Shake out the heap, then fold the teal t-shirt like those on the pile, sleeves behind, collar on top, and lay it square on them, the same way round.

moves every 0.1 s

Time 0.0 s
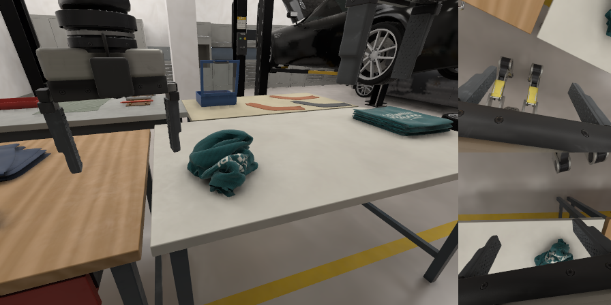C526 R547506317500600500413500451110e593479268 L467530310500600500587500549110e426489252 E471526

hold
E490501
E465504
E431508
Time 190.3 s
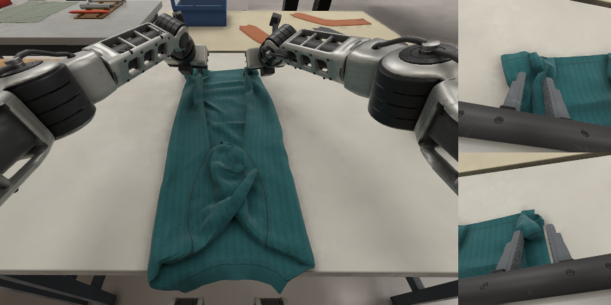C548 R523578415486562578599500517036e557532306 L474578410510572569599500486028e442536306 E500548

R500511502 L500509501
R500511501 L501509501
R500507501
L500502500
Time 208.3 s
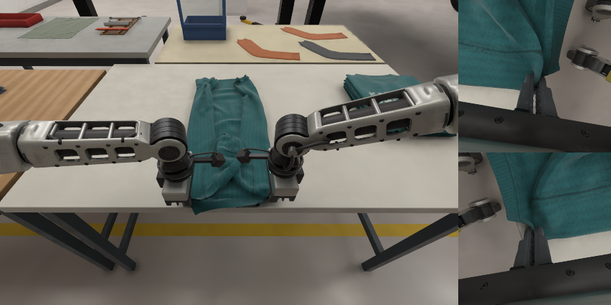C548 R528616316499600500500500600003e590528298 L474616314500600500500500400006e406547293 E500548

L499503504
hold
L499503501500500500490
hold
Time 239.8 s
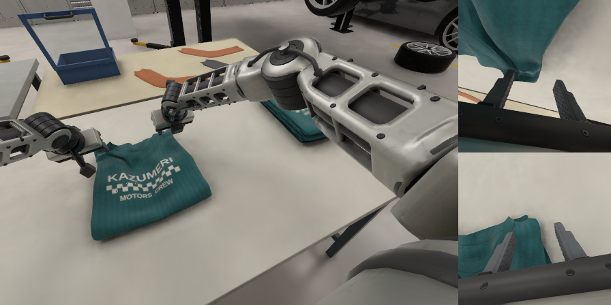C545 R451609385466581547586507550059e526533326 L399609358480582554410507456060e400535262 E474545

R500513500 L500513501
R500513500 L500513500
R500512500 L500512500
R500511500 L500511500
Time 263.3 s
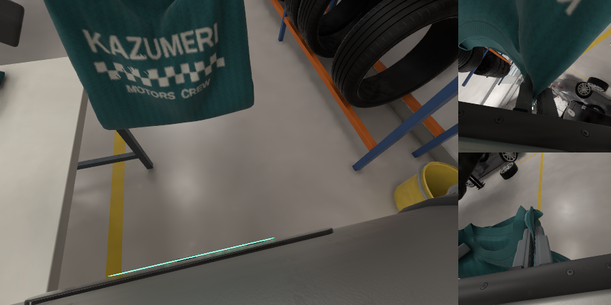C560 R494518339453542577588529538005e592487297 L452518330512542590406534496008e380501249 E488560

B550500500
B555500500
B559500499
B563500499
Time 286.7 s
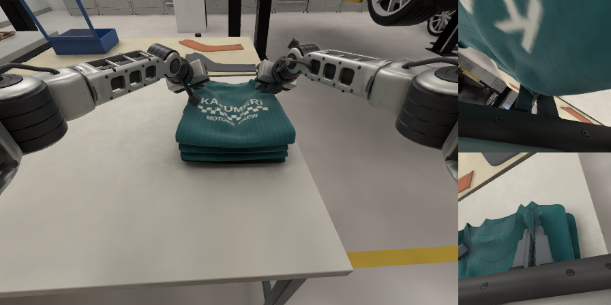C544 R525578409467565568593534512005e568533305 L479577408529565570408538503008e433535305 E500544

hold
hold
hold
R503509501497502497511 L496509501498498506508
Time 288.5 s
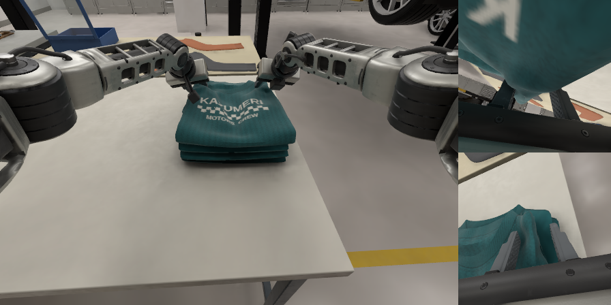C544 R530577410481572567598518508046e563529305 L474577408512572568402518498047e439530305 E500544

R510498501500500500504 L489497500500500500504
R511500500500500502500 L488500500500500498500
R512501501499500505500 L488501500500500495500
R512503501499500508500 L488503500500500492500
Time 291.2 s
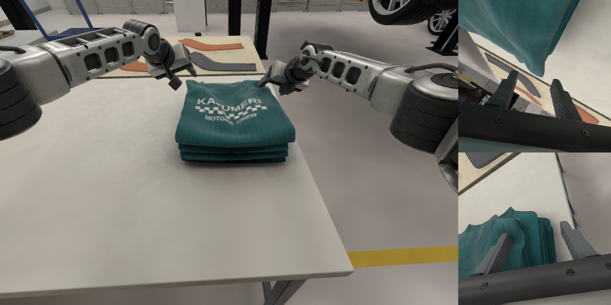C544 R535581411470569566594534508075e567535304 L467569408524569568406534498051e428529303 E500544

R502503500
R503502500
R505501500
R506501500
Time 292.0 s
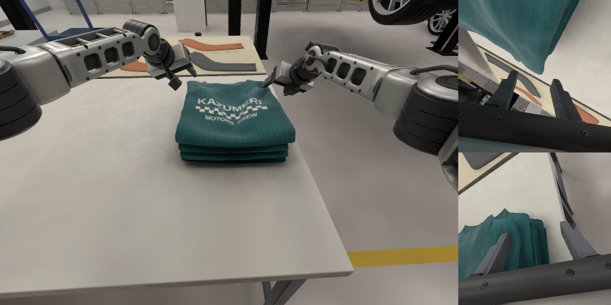C544 R539581411469569566594534508075e569535304 L467569408524569568406534498051e428529303 E500544

hold
hold
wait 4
R500499500 L500499500500500500504
R501493499 L500496500
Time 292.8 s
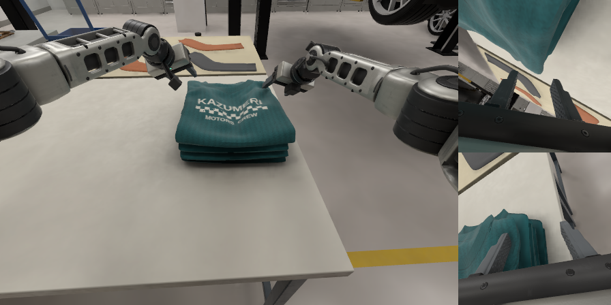C544 R539581411469569566594534508075e569535304 L467569408524569568406534498053e428529303 E500544

R502486499500500500505 L499493500500500500510
R502479498 L497488498
R504474496500500500506 L494484495501500500510
R507467492501500500500 L491480492e482486494
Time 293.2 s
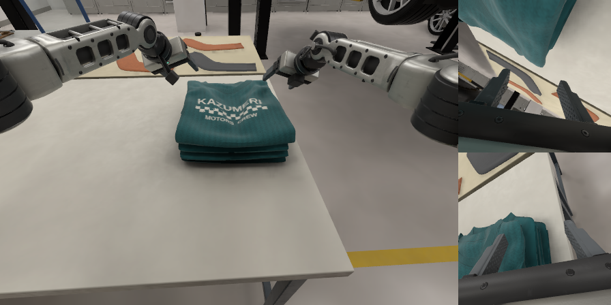C544 R541573410470569566594534508087e573530303 L465564407524569569406534498073e425526303 E500544

R509464488502500501506 L490477488502499500512e478483493
R512463484502501501500e532473487 L488474483e472483488
R514463480502501500508 L485473479502499500512e469484485
R515462475 L483471475e468483482
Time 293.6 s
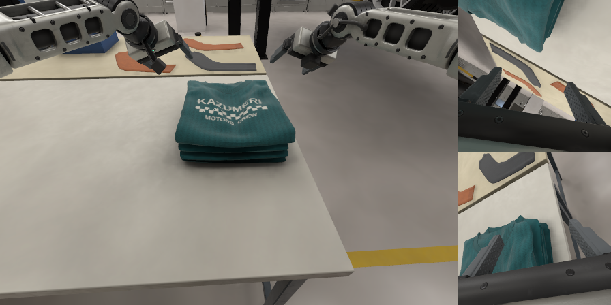C544 R545557403470566569594534508101e587519298 L460553400522567571406534498097e414519298 E500544

R517464472501500500506 L483471472502500500510
R517465470502500501500 L483472469502500500500
R517467468502501500504 L483473467502499500503
R516469467502501500500 L485473466502499500500
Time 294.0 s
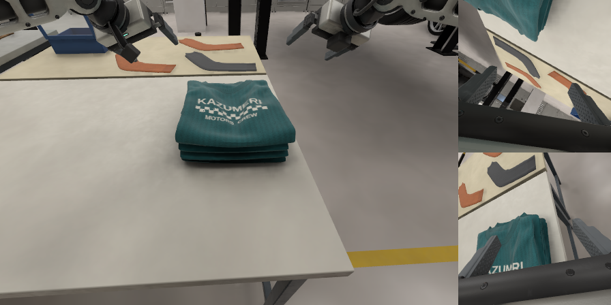C544 R553542390471564571594534508110e601510287 L452541387522564573406534498110e399513288 E500544

R514471467502500500500 L487475466
R512476468502500500500 L490478468501499500500
R509481470502501500500 L492481470502499500500
R506486475 L495486475502500500500
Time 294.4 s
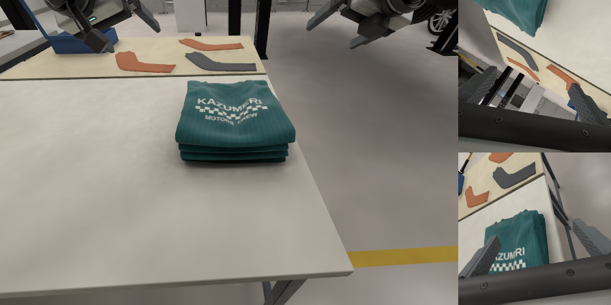C544 R558531376471562573594534508110e612507275 L448531373521562576406534498110e390511278 E500544

R503490482501500500500 L497490481502500500500e490496486
R501494491501500501500 L499495490
R501498497
R500500500500500500500
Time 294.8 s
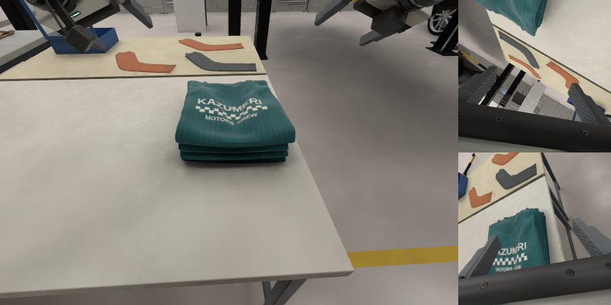C544 R559528371471560574594534508110e615507271 L447528367521561577406534498110e387510274 E500544

hold
hold
hold
hold
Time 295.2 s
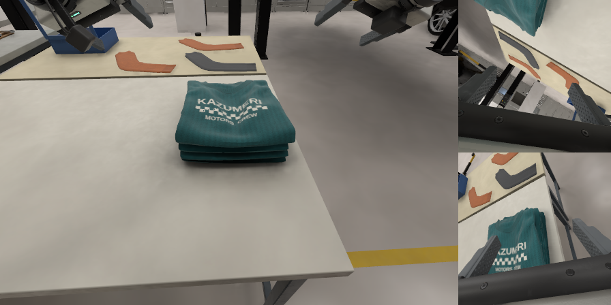C544 R559528371471560574594534508110e615507271 L447528367521561577406534498110e387510274 E500544

hold
hold
hold
hold
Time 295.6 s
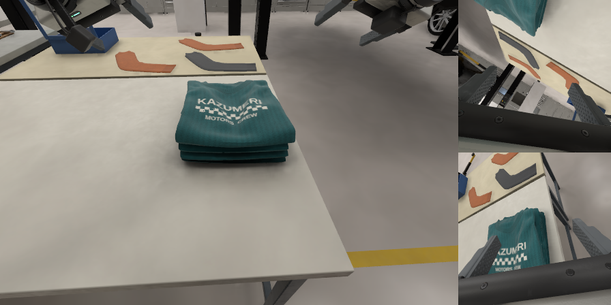C544 R559528371471560574594534508110e615507271 L447528367521561577406534498110e387510274 E500544

done
